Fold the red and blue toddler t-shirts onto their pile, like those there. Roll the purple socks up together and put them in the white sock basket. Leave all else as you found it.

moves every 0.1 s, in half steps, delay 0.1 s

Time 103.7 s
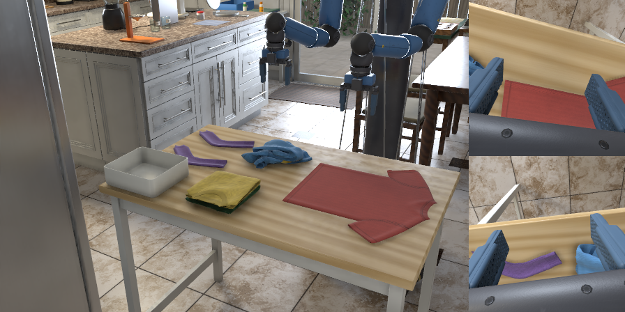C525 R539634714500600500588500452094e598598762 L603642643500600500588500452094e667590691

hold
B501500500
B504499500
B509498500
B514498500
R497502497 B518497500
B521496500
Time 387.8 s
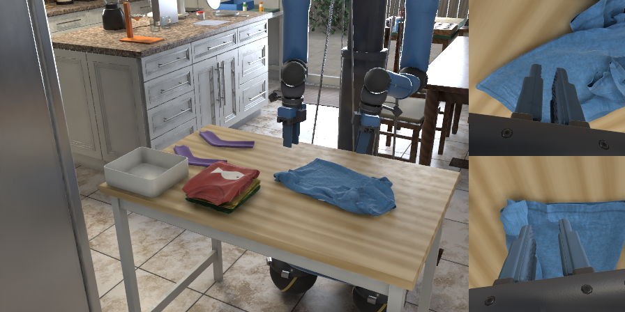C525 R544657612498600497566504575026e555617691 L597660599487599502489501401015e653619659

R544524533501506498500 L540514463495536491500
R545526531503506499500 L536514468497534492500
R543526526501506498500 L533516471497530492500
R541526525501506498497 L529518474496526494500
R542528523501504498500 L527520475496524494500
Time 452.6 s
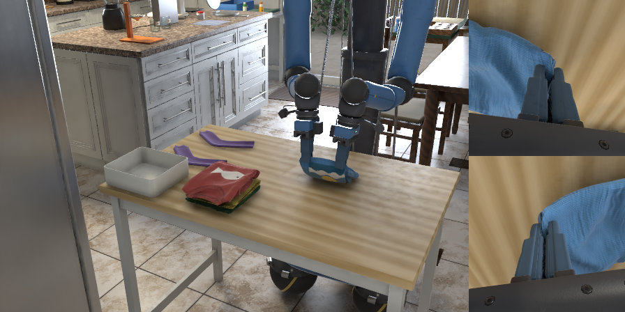C525 R552658589499598481550517585007e556621678 L576658576484598490450484415008e636623639

R492440494483500510500 L492440494484500511500
R491436491484500511500 L491438491483500510500
R489438491484500511500 L489438491483500510500
R485442489483500510500 L486442492483502510500
R482446487483500510500 L483446488485500509500
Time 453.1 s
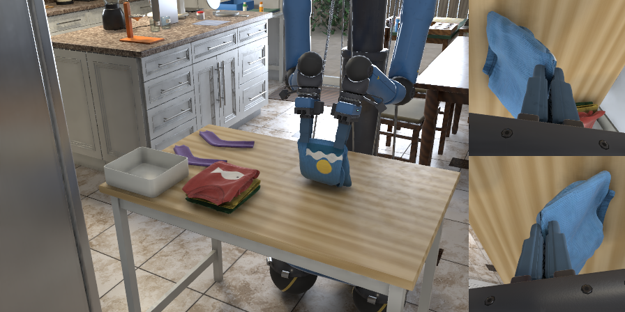C525 R550643588491594468548533581007e557621679 L573643574476594476452467419007e636623641

R479448488485500509500 L480448487485500509500
R473450486485500509500 L473450486485500509500
R469452482485500509500 L468452484485500509500
R465454480485500509500 L464454482485500509500
R462458481485500509500 L462458481485500509500
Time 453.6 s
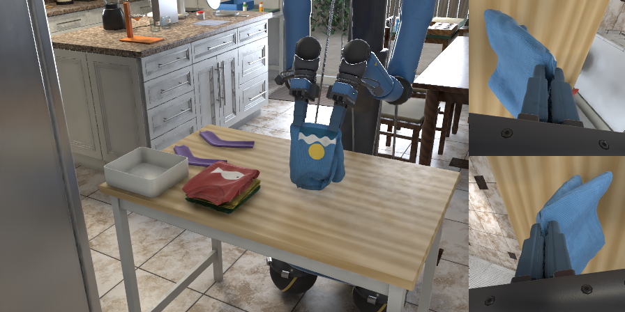C525 R544629584483587454544549575007e556621678 L567629570468587463455452425007e633622639

R460464482485502509500 L458462481484500511500
R458470481485502509500 L458468481485500509500
R454474481487500510500 L454474481486500507500
R448476483488500508500 L448478483488500508500
R440478482489500506500 L440478482488500508500
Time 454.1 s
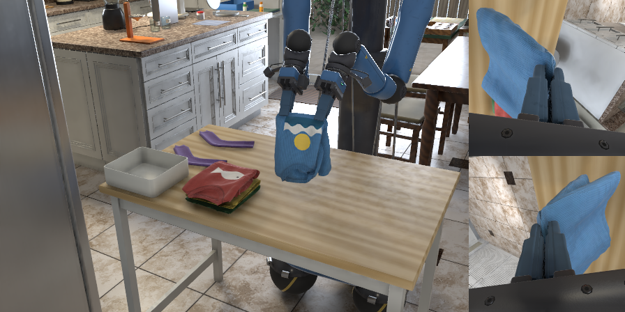C525 R532620579476579443540561568007e554620676 L555619565462579452459439432007e627620636

R434478481489500506500 L436478482488500508500
R431480482488500508500 L431480482489500506500
R429484483488500508500 L429482483489500506500
R429486483489500506500 L427484483488500508500
R429486483489500506500 L429488483490500509500
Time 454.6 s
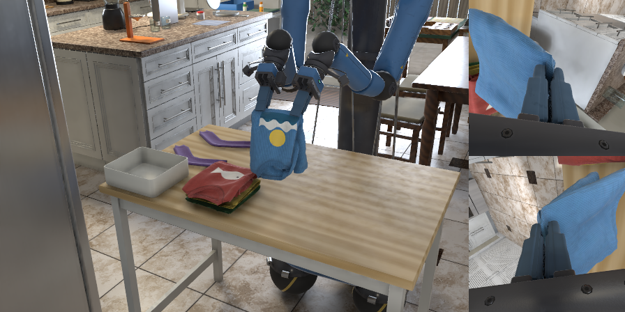C525 R514614574471570435536571561006e548619675 L537614560457571444464430439007e617615633

R431490482488500508500 L431490482490502507500
R434494481488500508500 L434494481489500506500
R438496481491500505500 L438496481490500507500
R440498482494500504500 L442498483493500506500
R443500481494502504500 L445500482494500504500
